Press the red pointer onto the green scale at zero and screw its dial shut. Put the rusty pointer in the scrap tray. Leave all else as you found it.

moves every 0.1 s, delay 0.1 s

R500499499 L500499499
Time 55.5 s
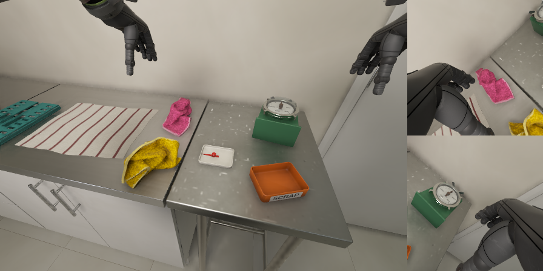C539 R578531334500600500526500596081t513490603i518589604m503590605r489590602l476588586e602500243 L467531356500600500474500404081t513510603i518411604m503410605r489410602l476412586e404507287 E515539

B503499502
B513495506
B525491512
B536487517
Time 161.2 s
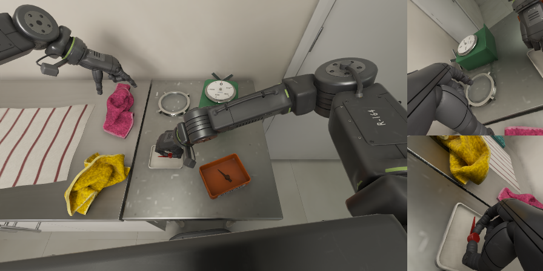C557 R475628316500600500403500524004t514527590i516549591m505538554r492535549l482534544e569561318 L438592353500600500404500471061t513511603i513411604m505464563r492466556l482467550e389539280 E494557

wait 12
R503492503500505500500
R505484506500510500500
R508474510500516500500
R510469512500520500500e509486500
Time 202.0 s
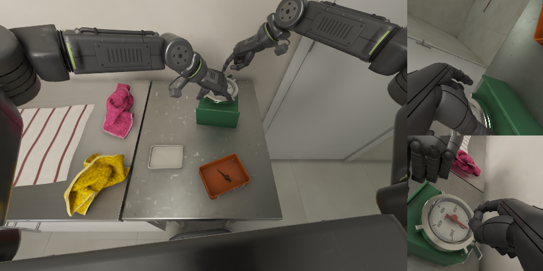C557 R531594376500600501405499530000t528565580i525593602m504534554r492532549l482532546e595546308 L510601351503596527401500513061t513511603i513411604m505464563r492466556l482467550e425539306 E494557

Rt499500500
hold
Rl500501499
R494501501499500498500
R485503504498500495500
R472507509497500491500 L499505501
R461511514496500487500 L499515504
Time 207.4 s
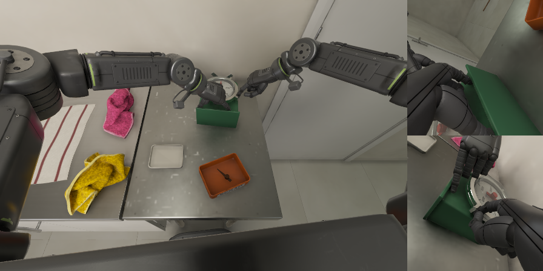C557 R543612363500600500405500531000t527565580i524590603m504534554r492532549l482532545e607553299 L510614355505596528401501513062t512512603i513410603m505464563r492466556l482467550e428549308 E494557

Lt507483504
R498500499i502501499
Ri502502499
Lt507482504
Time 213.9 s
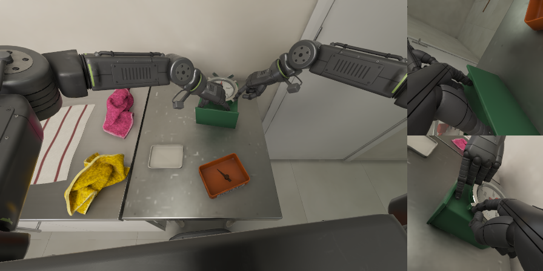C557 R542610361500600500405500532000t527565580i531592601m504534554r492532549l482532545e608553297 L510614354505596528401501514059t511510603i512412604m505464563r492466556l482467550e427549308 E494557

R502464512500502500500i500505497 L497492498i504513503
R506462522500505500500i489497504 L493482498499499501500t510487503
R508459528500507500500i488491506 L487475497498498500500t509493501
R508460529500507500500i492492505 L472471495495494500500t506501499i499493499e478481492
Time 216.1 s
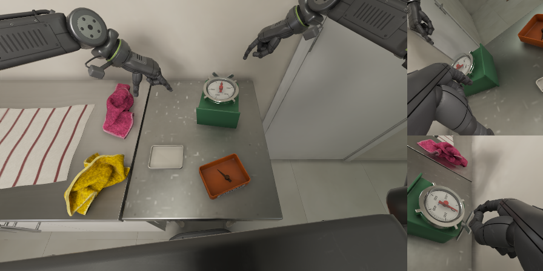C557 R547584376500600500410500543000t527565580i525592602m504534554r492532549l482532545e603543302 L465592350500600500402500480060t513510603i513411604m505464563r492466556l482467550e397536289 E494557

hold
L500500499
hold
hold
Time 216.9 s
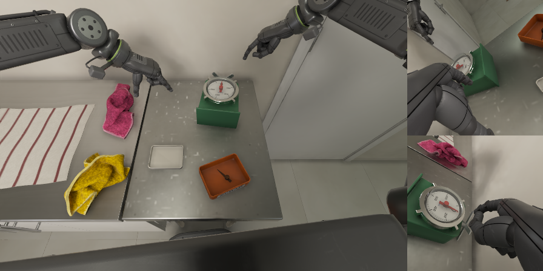C557 R547584376500600500410500543000t527565580i525592602m504534554r492532549l482532545e603543302 L465592350500600500402500480060t513510603i513411604m505464563r492466556l482467550e397536289 E494557

done
